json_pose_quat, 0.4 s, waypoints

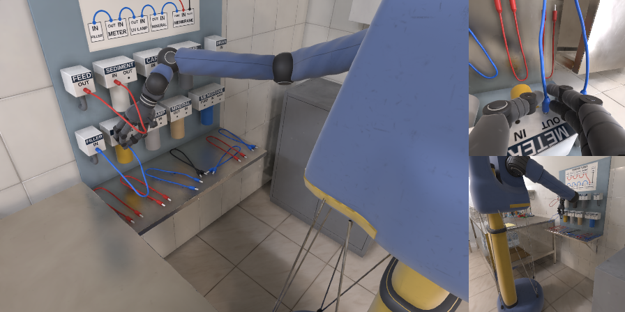R 868 266 986, 25 45 -86, -9 89 44, 5, tips 0 -16 177, 15 8 179, -15 15 177. Base. Camera -124 678 1644, 58 -58 -57, -69 -73 4
{"arm": {"position": [0.868, 0.266, 0.986], "rotation": [0.132, -0.016, 0.964, 0.232], "gripper": 0.005, "thumb": [0.000, -0.016, 0.177], "index": [0.015, 0.008, 0.179], "middle": [-0.015, 0.015, 0.177]}, "base": [0.000, 0.000, 0.000]}

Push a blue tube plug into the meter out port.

{"arm": {"position": [0.874, 0.267, 0.989], "rotation": [0.093, 0.001, 0.969, 0.228], "gripper": 0.000, "thumb": [0.000, -0.008, 0.173], "index": [0.015, 0.000, 0.176], "middle": [-0.015, 0.009, 0.176]}}
